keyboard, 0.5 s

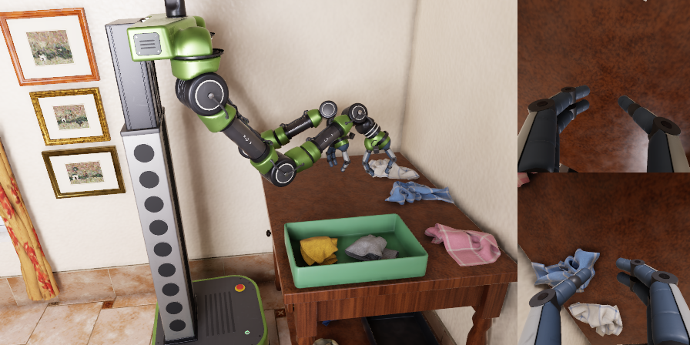R 412 644 1300, 14 99 -4, -96 14 22, 36, tips 0 -27 146, 12 26 146, -12 26 147. L 295 699 1477, 2 99 11, 50 9 -86, 40, tips 0 29 145, 12 -28 147, -12 -28 147. Base. Camera 1542, -2 43 90, 100 5 0

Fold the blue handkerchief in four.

R> f3 L> f3 x1
